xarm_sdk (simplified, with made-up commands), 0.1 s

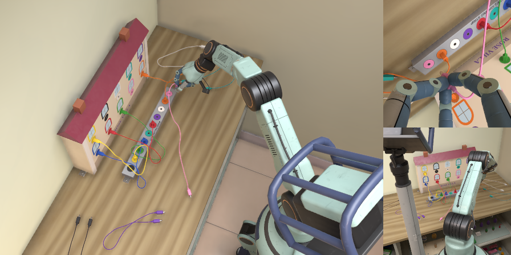R 555 -385 939, 49 22 -84, 74 39 54, 3, tips 0 -6 143, 11 3 144, -10 3 144. Base. Camera 195 581 2420, 14 -47 -87, -93 -36 4
arm.set_servo_cartesian([554.6, -385.0, 939.4, 147.3, 1.6, 116.8])
arm.set_gripper_position(16)
arm.move_thumb(0.0, -6.0, 142.8)
arm.move_index(11.2, 3.2, 144.4)
arm.move_middle(-10.0, 2.8, 144.4)
base.move(0.0, 0.0, 0.0)

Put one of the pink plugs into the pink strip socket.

arm.set_servo_cartesian([576.3, -406.9, 901.8, 143.8, -0.4, 111.8])
arm.set_gripper_position(118)
arm.move_thumb(0.0, 0.3, 139.4)
arm.move_index(-24.8, -4.9, 116.4)
arm.move_middle(27.0, -6.3, 113.3)
